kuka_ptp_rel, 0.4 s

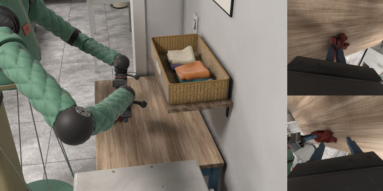R joints 65 56 -100 122 77 -40 61, 551 -116 910, -1 57 -82, 0 -82 -57, 71. L joints 28 44 -59 117 63 -75 43, 542 89 851, -10 -41 -91, -22 -88 42, 8. Torso joints 856. Base. Camera 495 -1550 1871, 9 85 -52, 99 -12 -3

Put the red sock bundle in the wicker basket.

R: PTP_REL {A1 -0.04, A2 -0.01, A3 -0.02, A4 -0.01, A5 -0.08, A6 0.04, A7 0.02}
L: PTP_REL {A1 4.72, A2 -1.76, A3 -3.42, A4 3.64, A5 -6.14, A6 -9.93, A7 7.70}
L: GRIP(4.3)
